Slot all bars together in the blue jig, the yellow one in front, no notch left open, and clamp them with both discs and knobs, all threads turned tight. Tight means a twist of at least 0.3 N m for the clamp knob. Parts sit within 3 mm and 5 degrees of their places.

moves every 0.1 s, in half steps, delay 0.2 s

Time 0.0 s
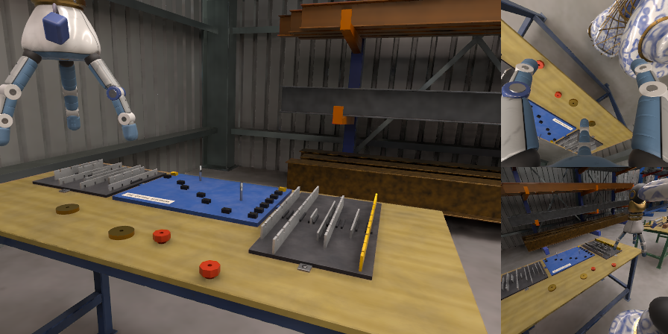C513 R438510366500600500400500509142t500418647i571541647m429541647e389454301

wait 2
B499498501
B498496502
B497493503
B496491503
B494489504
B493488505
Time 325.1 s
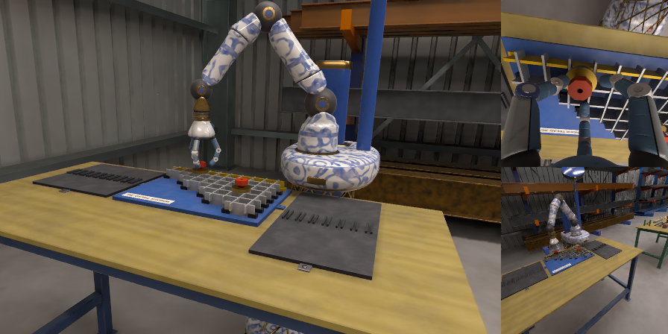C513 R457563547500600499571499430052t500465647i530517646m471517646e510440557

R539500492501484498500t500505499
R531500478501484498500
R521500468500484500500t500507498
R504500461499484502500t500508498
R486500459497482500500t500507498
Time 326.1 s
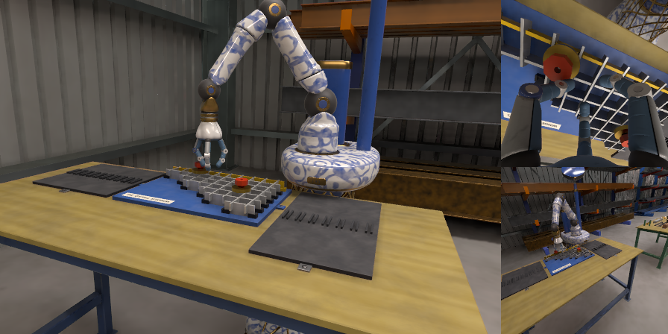C513 R463563539500600500588500452045t500475644i530517646m471517646e514438555

R479502544500486500500t500484505
R496502555500488500500t500482505
R516502562501488498500t500485503
R527500540500486500500
R533500520500486500500t500502499
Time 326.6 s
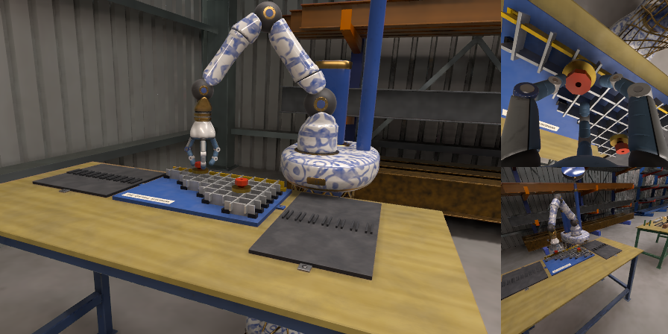C513 R458564548500600500594500465056t500460648i530517646m471517646e511440559

R535502506500486500500t500506499
R535500496500486500500t500509498
R530500483501486498500t500510498
R520500470501484498500t500511498
R503500460500482500500t500509498
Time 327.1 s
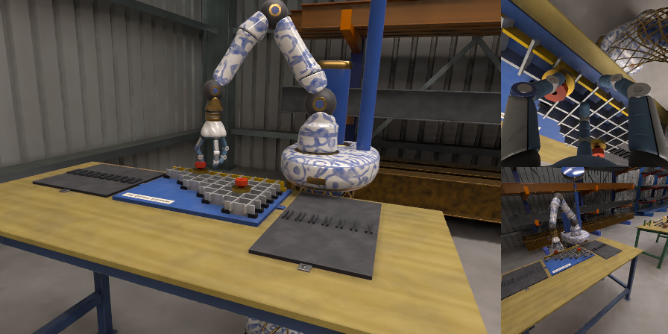C513 R467564552500600500598500478056t500460647i530517646m471517646e516437562

R489500462498482499500t500502500
R476502475498484499500e483508490
R466502485500484500500t500496502
R461502498500484500500t500492503
R459502514500484500500t500488504
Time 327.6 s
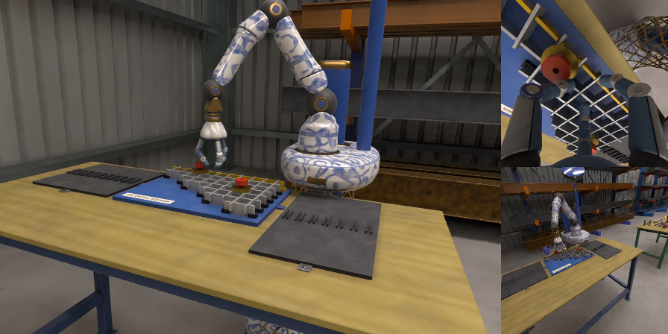C513 R466564544501600500600499492045t500476644i530517646m471517646e515437559

R462502531499486502500t500483505e484516535
R464502545499490502500t500478506e485516546
R464502545500496500500t500476505e482518541
R469506534501502498500t500484502e480520530
R480502503t500499500e488512513
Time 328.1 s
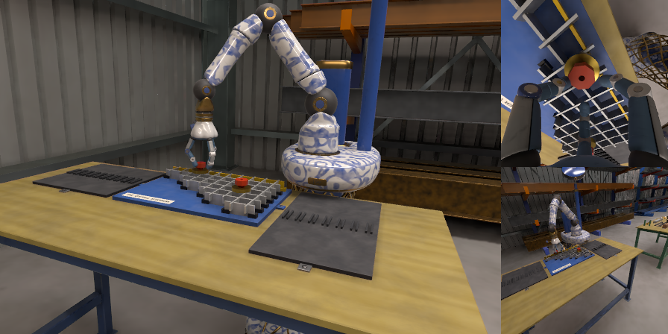C513 R458564547500600499600500507053t500464648i530517646m471517646e511440564

Rt500507499
Rt500510498
hold
hold
Rt500501500
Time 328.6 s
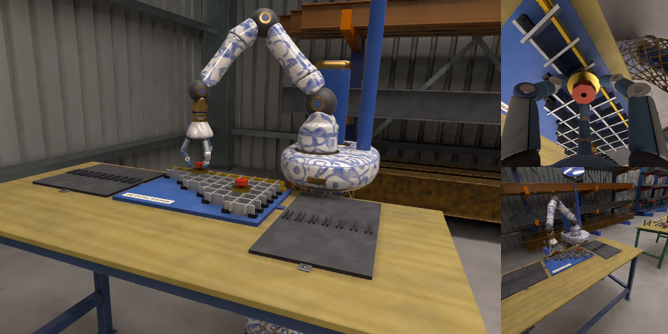C513 R454564549500600499600500506053t500464647i530517646m471517646e508443568

hold
hold
R500500497
hold
hold
hold
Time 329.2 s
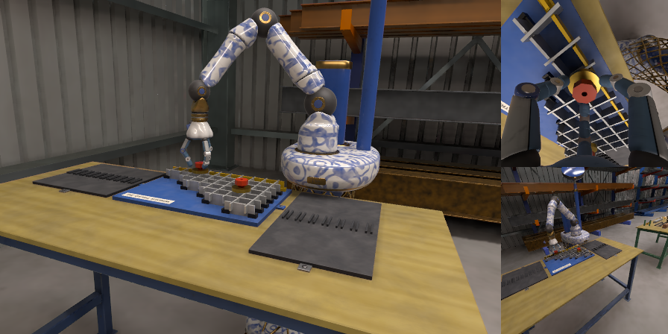C513 R454564549500600499600500506051t500466646i530517646m471517646e508443568

R514496498
R524494498499500502500
R526494512e520488513
R524498528e518492526
R528500529t500505499e520492523
R536500519t500508498e521492518
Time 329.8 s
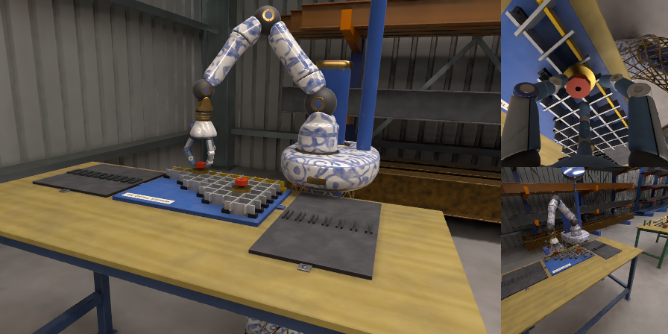C513 R458563550499600499600501506055t500460647i530517646m471517646e512441570

R540500503t500510498e520490513
R541500488t500513498e516488502
R534500471t500514498
R524500455
R505500454t500504499
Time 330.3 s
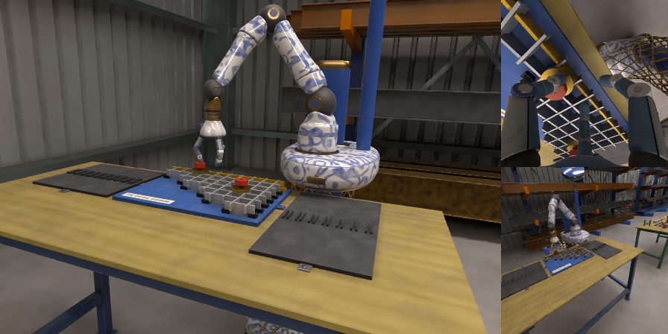C513 R466563555499600499600501504055t500461647i530517646m471517646e516438573

R490500463t500498500
R478500473t500495501
R470500483t500494501
R465500496t500495501
R462500511t500492502
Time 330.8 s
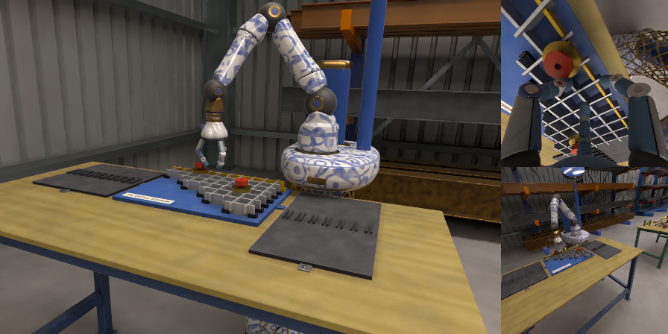C513 R467564544500600499600500506048t500471645i530517646m471517646e514439569

R464502525t500487503
R464500538t500482505
R461502538t500477506
R455502536t500471507
R465504534t500468507
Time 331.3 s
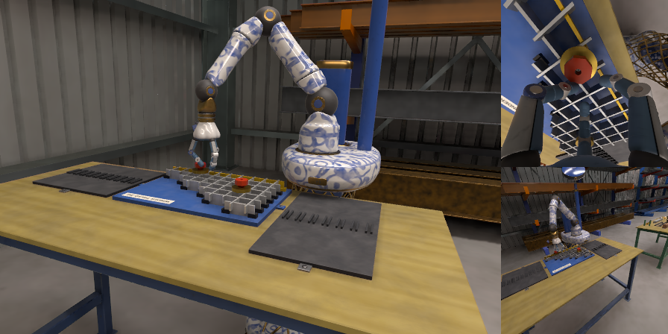C513 R460564543500600498600500509041t500482641i530517646m471517646e509442570

Rt500462508
Rt500459508
R484508535t500457508
Rt500488502
Rt500515499
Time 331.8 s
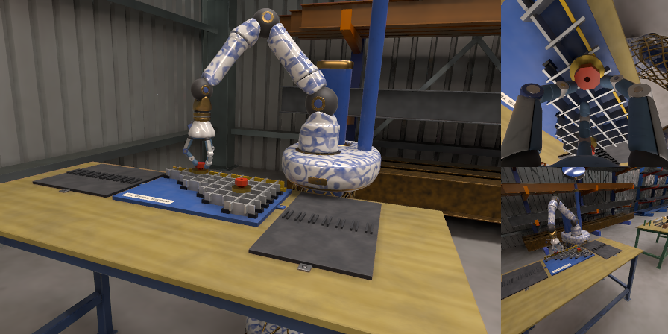C513 R456563546499600499600501508054t500463647i529518646m471517646e508443571

Rt500522498
Rt500516498
hold
Rt500502500i499500500m501499500
Rt500505500i496498500m504498500
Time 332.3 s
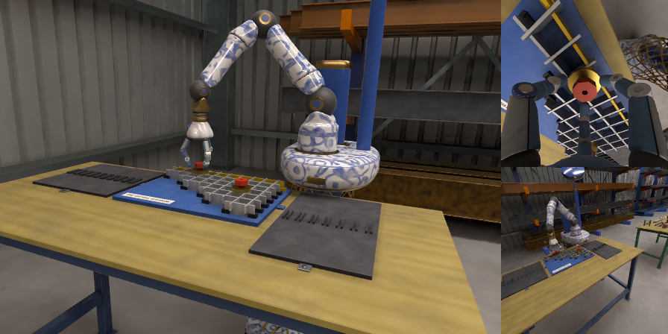C513 R455564548500600499600500506053t500463647i530517646m471517646e508444572

hold
Rt500505500m504498500
Rt500505500i496498500m504498500
Rt500505500m504497500
Rt500505500i496498500
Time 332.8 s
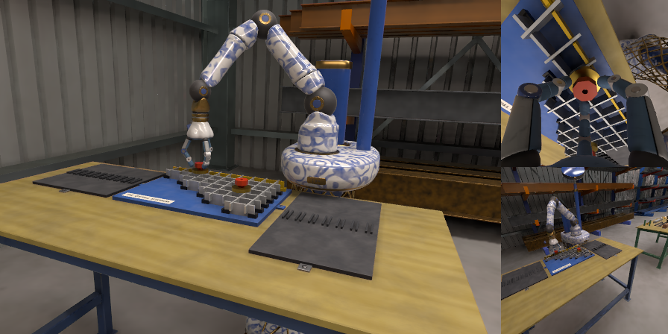C513 R455564548500600499600500506043t500470647i526515646m475515646e508444572

Rt500505500i501500500m504497500
Rt500499500m504498500
Rt500499500m504498500
Rt500505498i495497498m504497498
Rt500517494i480489492m517490491
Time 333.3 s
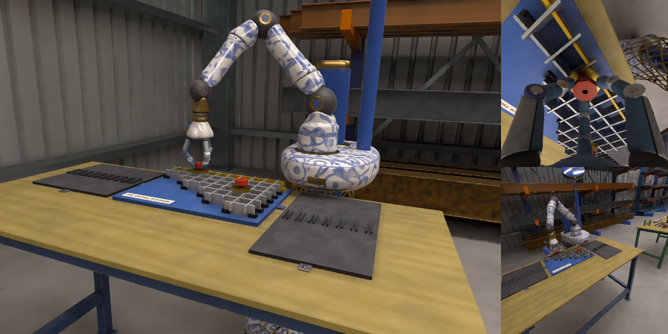C513 R455564548500600499600500506037t500474647i525515646m479512647e508444572

Rt500520492i477487489m521488488
Ri478487489m521488487
Rt500522489i476484486m525485484
Rt500524488i474483484m527484482
Ri473483484
R500498500t500527485i470481480m531482478
Rt500530483i467479476m533480474
Rt500531482i465478474m535479472
R500496503i465477474
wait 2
R500496500500542500500
R500496500500584500500
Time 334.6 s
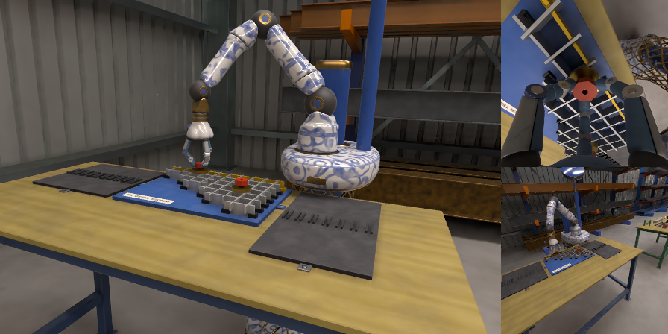C513 R455564548500600499600500506031t500477646i521514645m481511646e508444572

R500496503500600500500
R501496506500604500500t500531482i459485474m528473474
R502496507500604497500i456491473m523469475
R506494509500606497500i454496474m518465476
R508494509500608497500i452498474m516463476
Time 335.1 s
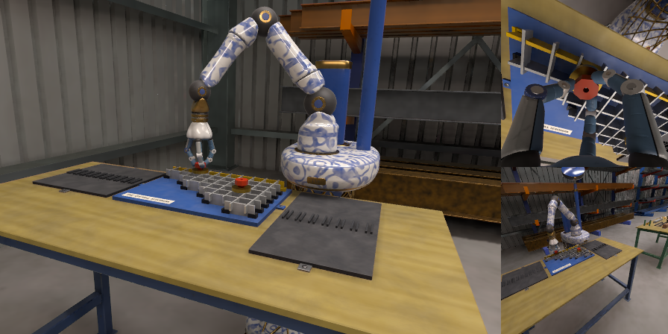C513 R454565547499600499577500436033t500477646i530501645m494520643e508442564

R511494506498608499500i456491474m521470476
R515494504500608497500
R504494498498600499500i462497479m522468475
R505492494498564499500i463499478
R508492493500528497500m514466480
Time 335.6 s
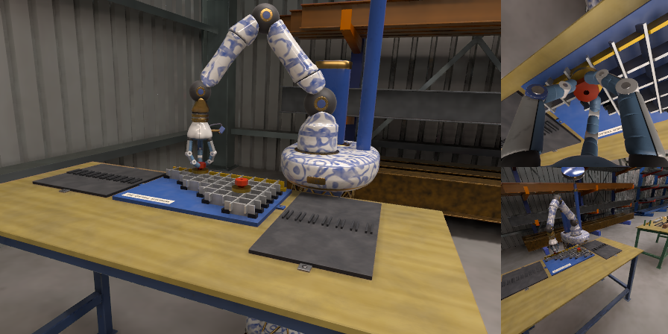C513 R454565549499600499502499400031t500480645i524493642m497525642e509441558

R510492493
hold
R510492493497504498500t500522489i469501485m512474485
R510490493497492498500t500508497i490499496m505492496
R510490493498478496500t500499500i501500500m499500500
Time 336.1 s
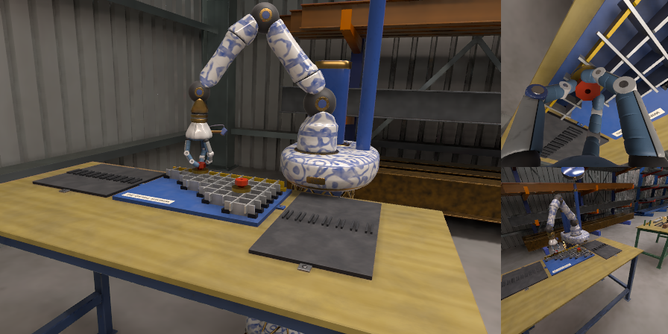C513 R453565549499600500477500403032t500479645i525489641m503524640e509441556

R510490493500470497500i501501500m499501500
R509492494498468499500t500499499i501501499m500501499
R505494496498466499500t500500499i502501500m500500499
R504498498500466497500t500497499i504508502m491501501
R501498498500470500500t500490500i508515504m475500504
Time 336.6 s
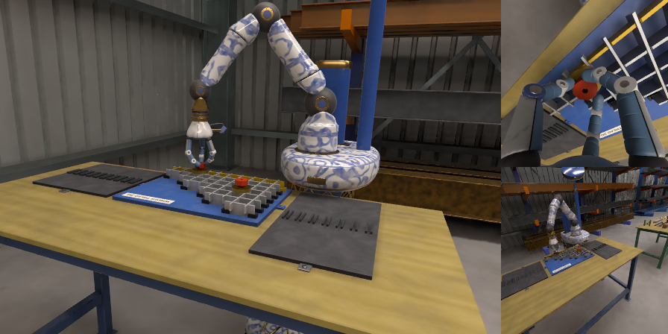C513 R454564548499600499499499400037t500474646i526489642m500526641e509441557

R501496498500478500500t500487500i505519504m474496505
R500490500500488500500t500492501i502519503
R500484500t500499501m490495502
R500470500t500503500i499509501m494496501
R500458500t500503500
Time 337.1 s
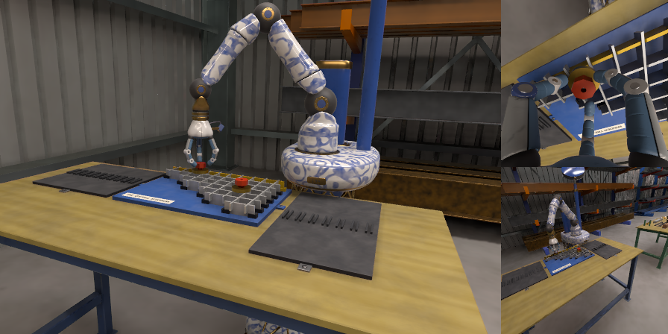C513 R455563548499600499523499403053t500462646i532508646m476522646e510440559

R500448500m498498500
R500446500m499499500
R500448500i500501500
R500454500
R500466500
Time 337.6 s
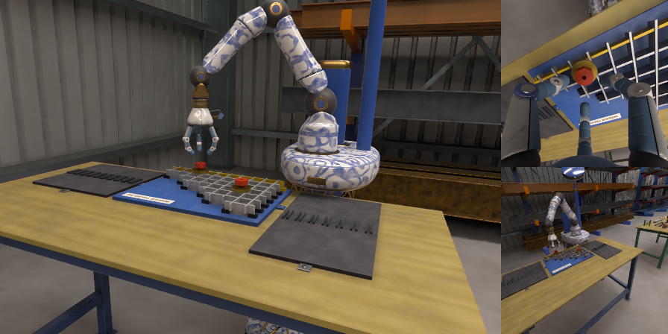C513 R455551548499600499523499403053t500465647i530517647m471518646e517436559

R500478500
hold
hold
R500500500
hold
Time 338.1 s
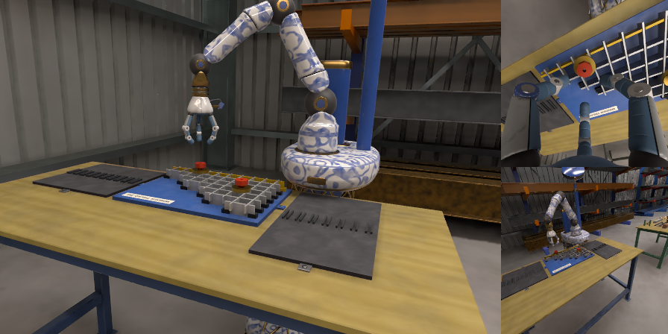C513 R455543548499600499523499403053t500465647i530517647m470518646e521433559

hold
hold
hold
hold
hold
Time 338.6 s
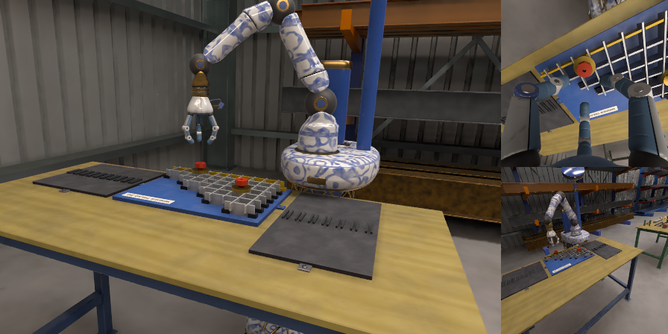C513 R455543548499600499523499403053t500465647i530517647m470518646e521433559

hold
hold
hold
hold
hold
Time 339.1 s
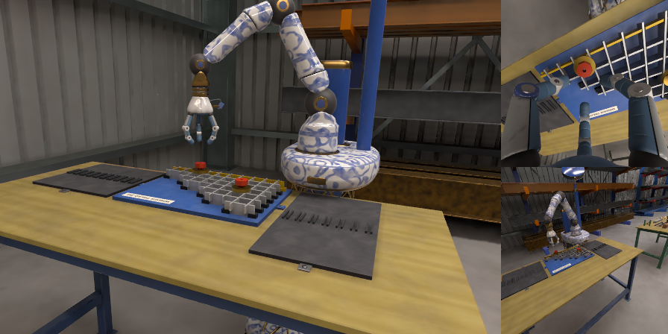C513 R455543548499600499523499403053t500465647i530517647m470518646e521433559

done
